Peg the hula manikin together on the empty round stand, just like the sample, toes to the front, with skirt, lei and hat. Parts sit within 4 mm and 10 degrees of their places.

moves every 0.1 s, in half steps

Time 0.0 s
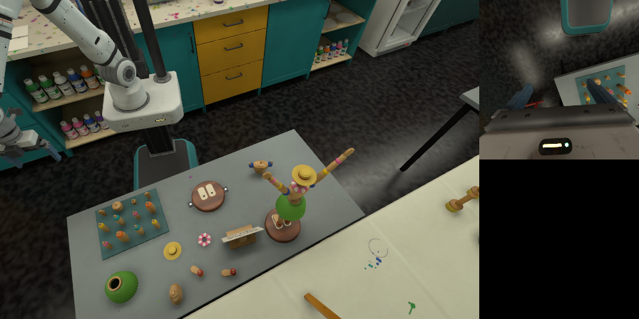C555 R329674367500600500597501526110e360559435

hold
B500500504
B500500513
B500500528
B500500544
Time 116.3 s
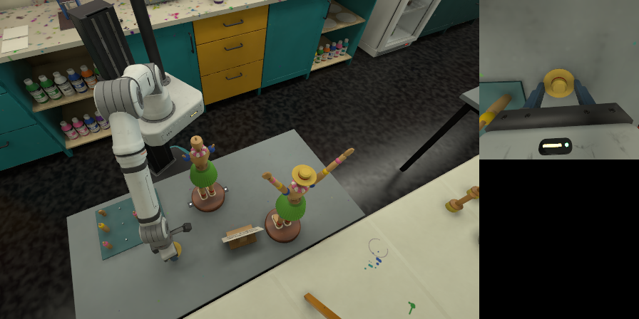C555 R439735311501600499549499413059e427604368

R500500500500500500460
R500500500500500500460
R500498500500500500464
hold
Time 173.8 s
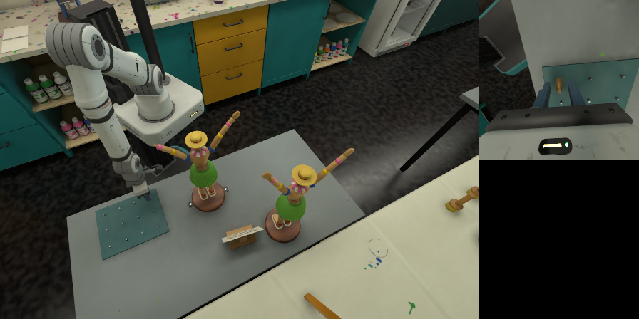C555 R406730364500600500545500411035e407580384

R500522500
hold
hold
hold
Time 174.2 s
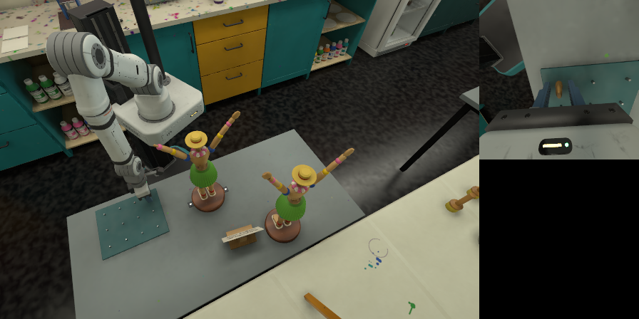C555 R406733364500600499545499411035e407583381

hold
R500500500
hold
R501502502
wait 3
R500498500500500500465
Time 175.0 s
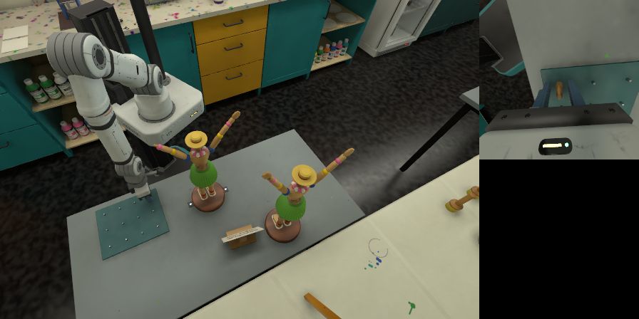C555 R407733364500600499545499411035e407583381

hold
hold
hold
hold
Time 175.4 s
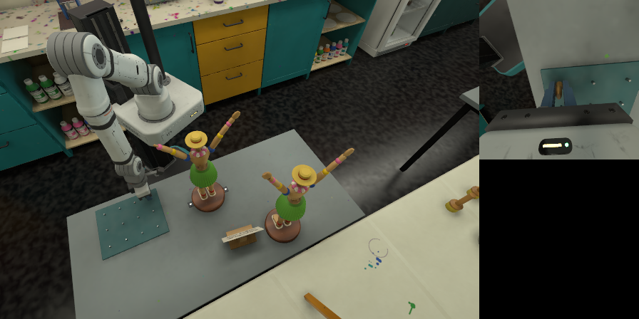C555 R407733364500600499545499411014e407583381

hold
R500488500
R500468500
R503440498500500497500
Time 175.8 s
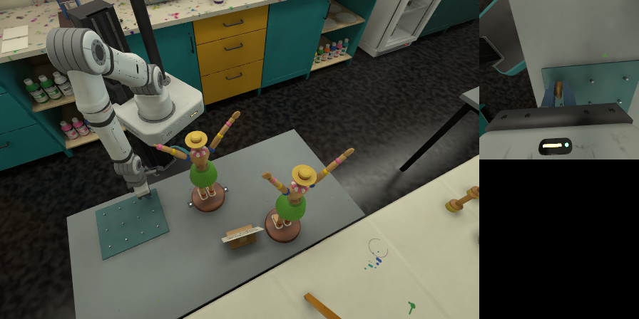C555 R407730364500600499545499411014e407580384

R508416491503500495500
R516400485505500491500
R524392482507498487500
R528390481509498483500
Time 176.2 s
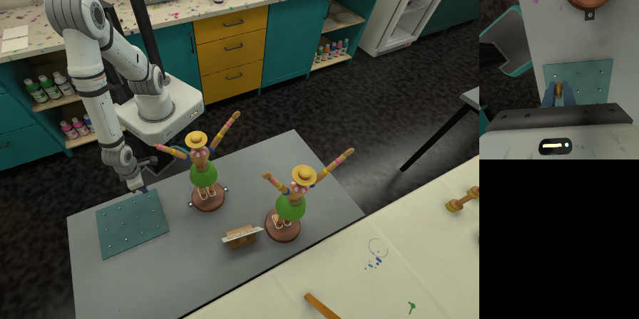C555 R410709362507600502545499411014e407567401

R531390478511500481500
R534390479513500477500
R535388480513500475500
R535388480513500472500
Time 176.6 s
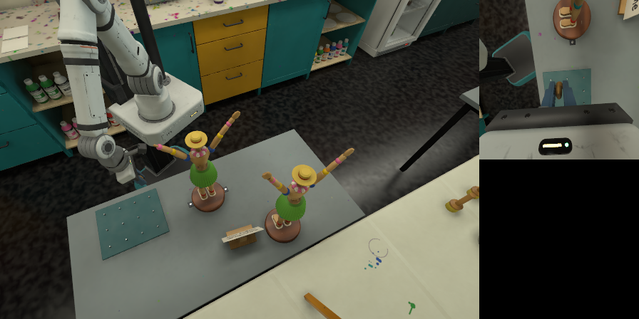C555 R416688358520598509545499411014e406560415

R536388482515500470500
R536388482515500470500
R536386482515500470500
R534386481515498473500
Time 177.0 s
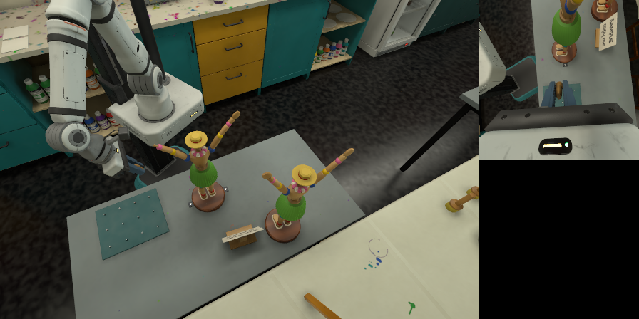C555 R425660354542589520545499411014e405558420

R532386480515500473500
R531398481513500477500
R523418484509500483500
R516446488506500488500
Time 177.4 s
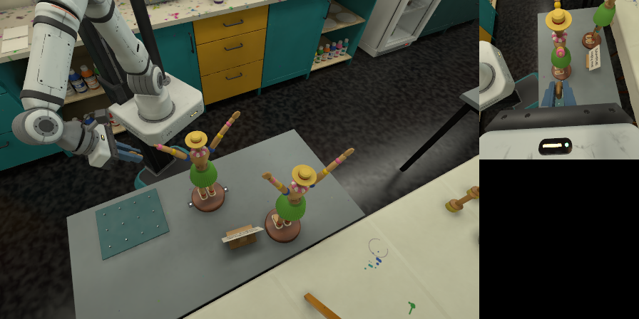C555 R431638351555579527546499411014e405558421

hold
R500496497
hold
R500500500
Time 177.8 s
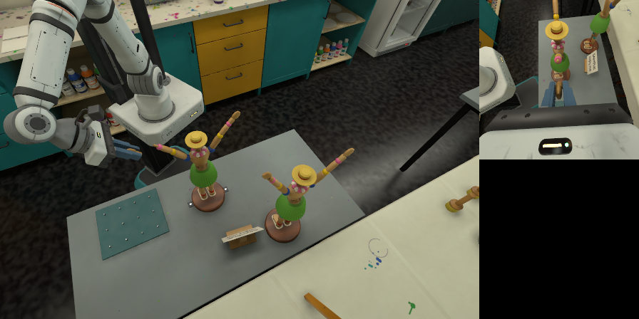C555 R432635350557577528546499411014e405558420

R508494504500500497500
R524482512500498487500
R534474517500498484500
R535476519
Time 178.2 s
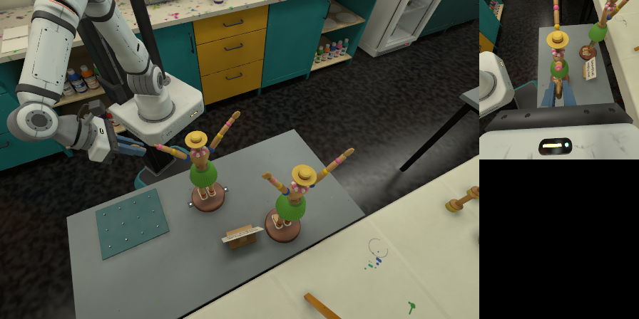C555 R436631352562573529546496411014e405557422

R527484515
R520496510
R512506506
R508510504
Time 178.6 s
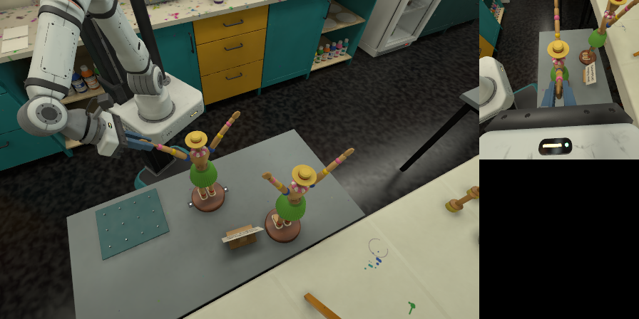C555 R440630354562573529546496411014e407556425

R509510505
R511512504
R510510503
R505508503
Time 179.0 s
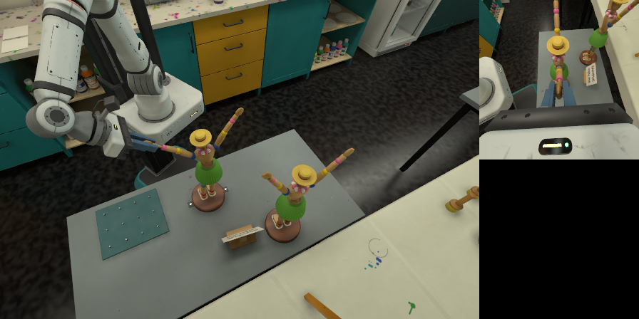C555 R443632355562573529546496412014e407556425

R502504503
R501502502
hold
hold
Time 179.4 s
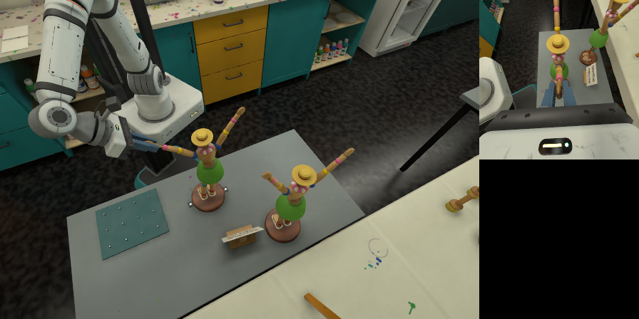C555 R443633355562573529546496412014e407556425

hold
R500500500500500500533
hold
hold
hold
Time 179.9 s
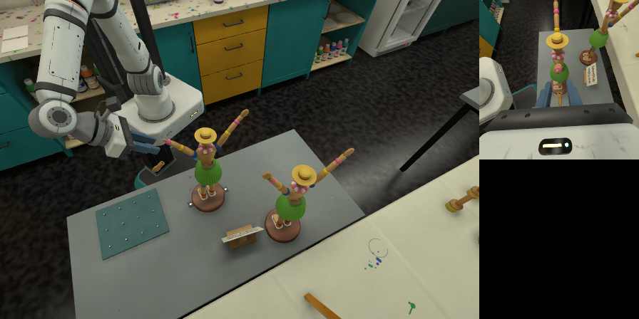C555 R443633355562573529546496412033e407556425

R500500500
hold
R495492497
R483478491
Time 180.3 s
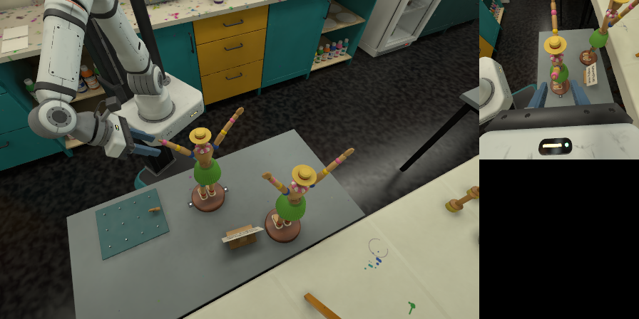C555 R443633355562573529546496412047e407556425

R469466486
R462456481
R458450479
R456448479
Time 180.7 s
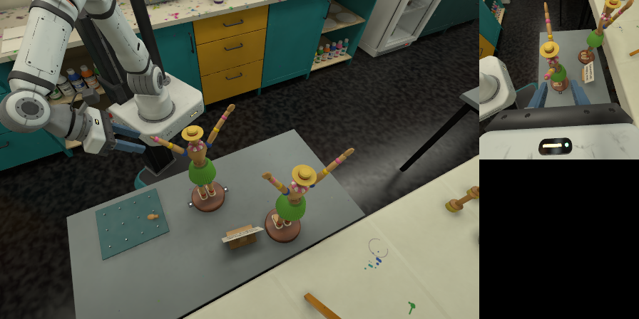C555 R436625352562573529546495411047e405557424

R458452479
R465460484
R476472488
R489486496
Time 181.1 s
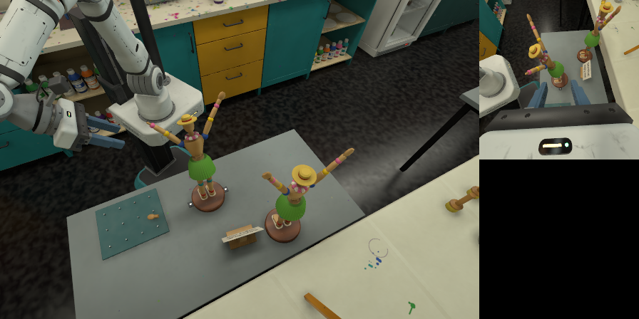C555 R427615348562573529546496411047e403557422

hold
hold
hold
hold
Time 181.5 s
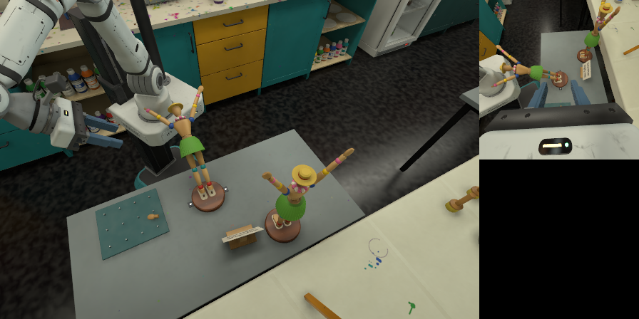C555 R427614348562573529546496411047e403557422

hold
hold
hold
hold
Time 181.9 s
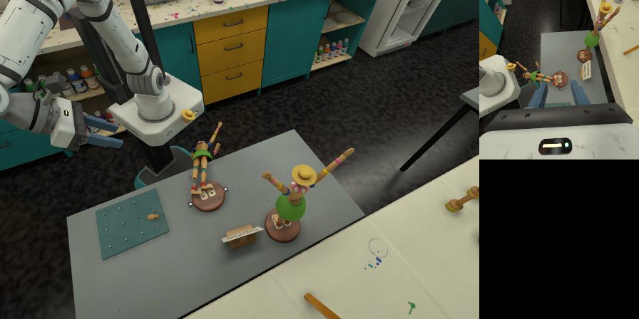C555 R427614348562573529546496412047e403557422

hold
hold
hold
hold
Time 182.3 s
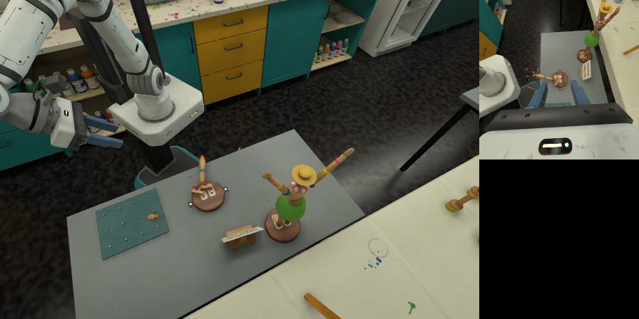C555 R427614348562573529546496412047e403557422

hold
hold
hold
hold
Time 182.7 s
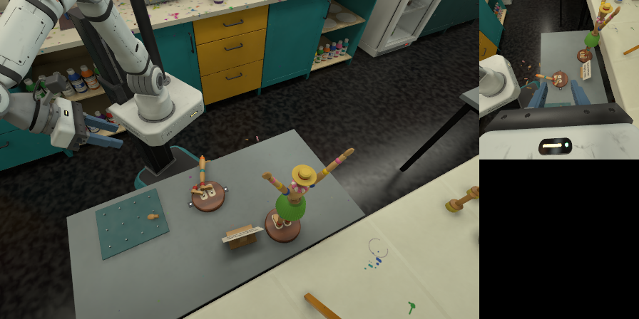C555 R427614348562573529546496412047e403557422

hold
hold
hold
hold
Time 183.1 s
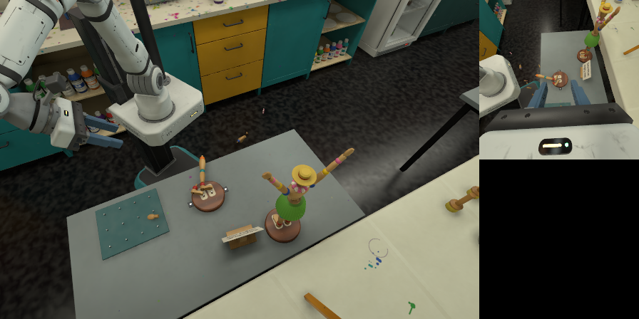C555 R427614348562573529546496412047e403557422

hold
hold
hold
hold
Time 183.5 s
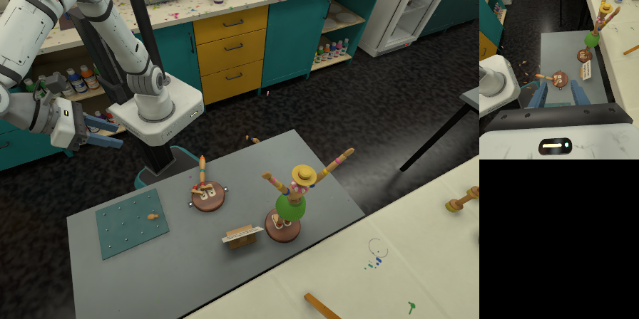C555 R427614348562573529546496412047e403557422

hold
hold
hold
hold
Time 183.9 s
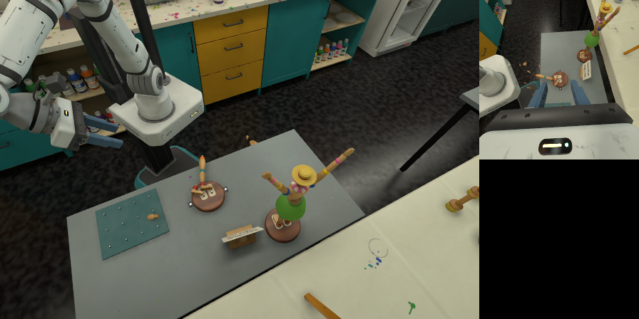C555 R427614348562573529546496412047e403557422

hold
hold
hold
hold
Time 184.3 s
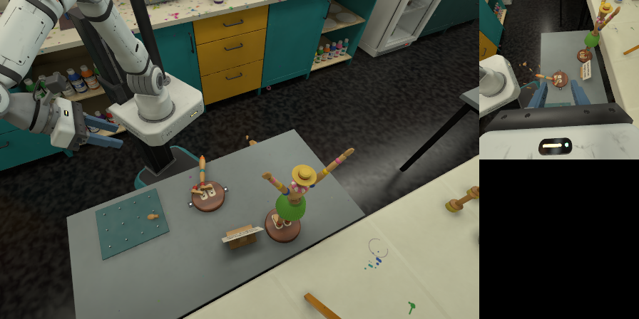C555 R427614348562573529546496412047e403557422

hold
hold
hold
hold
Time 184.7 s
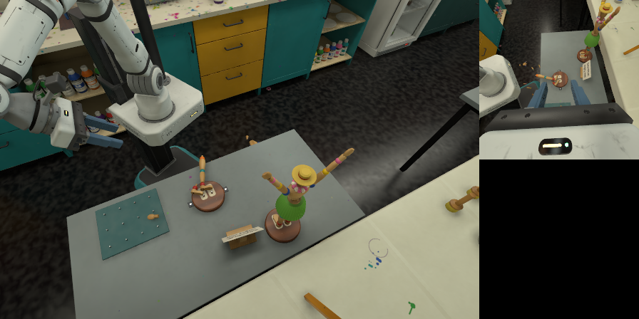C555 R427614348562573529546496412047e403557422

hold
hold
hold
hold
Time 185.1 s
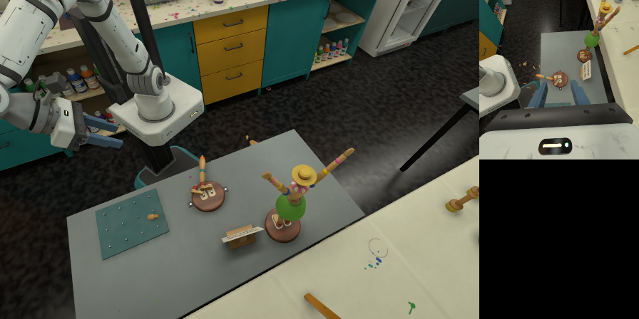C555 R427614348562573529546496412047e403557422

hold
hold
hold
hold
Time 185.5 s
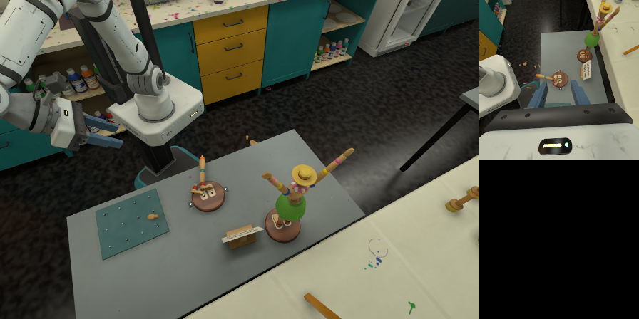C555 R427614348562573529546496412047e403557422

hold
hold
hold
hold
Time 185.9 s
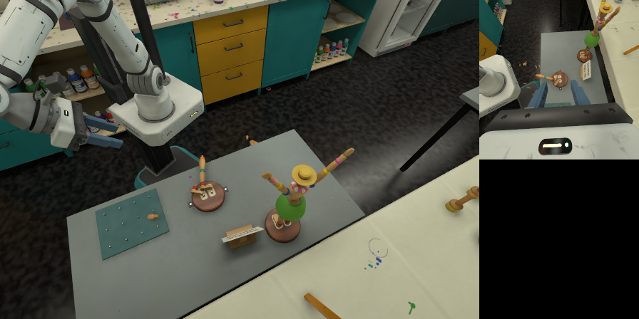C555 R427614348562573529546496412047e403557422

hold
hold
hold
hold
